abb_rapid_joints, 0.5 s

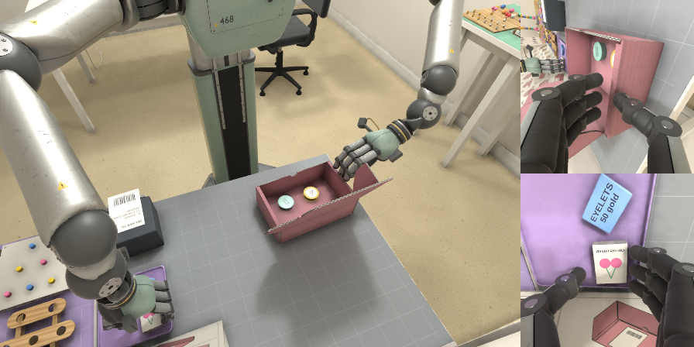R joints 97 49 -124 69 -65 13 25, 584 -459 36, -1 -1 -100, 4 100 -2, 50, tips 0 -34 145, 23 33 146, 0 33 147, -23 32 147. L joints 77 57 -106 102 -25 31 49, 492 98 85, -4 -85 -53, 1 53 -85, 11, tips 0 16 145, 23 -14 147, 0 -13 147, -23 -13 147. Torso joints 733. Base. Camera 846 -313 686, -58 27 -77, 45 89 -2
T_ROB_R: MoveAbsJ [96.8,48.5,-124.0,69.2,-64.8,13.4,24.7], vmax, fine, tool0;
T_ROB_R: g_MoveTo 49.9;
T_ROB_R: Set_thumb [0.0,-34.3,144.9];
T_ROB_R: Set_index [23.0,32.8,146.2];
T_ROB_R: Set_middle [0.0,33.3,146.7];
T_ROB_R: Set_ring [-23.0,32.2,146.7];
T_ROB_L: MoveAbsJ [77.0,56.8,-105.6,101.7,-24.9,31.1,48.9], vmax, fine, tool0;
T_ROB_L: g_MoveTo 11.4;
T_ROB_L: Set_thumb [0.0,15.7,144.9];
T_ROB_L: Set_index [23.0,-13.9,146.6];
T_ROB_L: Set_middle [0.0,-13.4,146.7];
T_ROB_L: Set_ring [-23.0,-13.4,146.7];
Set_torso [732.9];
Set_base [0.0,0.0,0.0];

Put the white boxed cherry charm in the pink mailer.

T_ROB_R: MoveAbsJ [94.8,48.0,-123.8,68.1,-63.1,13.1,24.7], vmax, fine, tool0;
T_ROB_R: g_MoveTo 45.3;
T_ROB_R: Set_thumb [0.0,-30.8,144.9];
T_ROB_R: Set_index [23.0,29.9,146.2];
T_ROB_R: Set_middle [0.0,29.6,146.5];
T_ROB_R: Set_ring [-23.0,28.6,146.5];
T_ROB_L: MoveAbsJ [77.0,56.8,-105.6,101.6,-24.9,31.2,48.9], vmax, fine, tool0;
T_ROB_L: g_MoveTo 11.3;
T_ROB_L: Set_thumb [0.0,15.5,145.4];
T_ROB_L: Set_index [23.0,-14.2,146.7];
T_ROB_L: Set_middle [0.0,-13.7,146.8];
T_ROB_L: Set_ring [-23.0,-13.8,146.8];
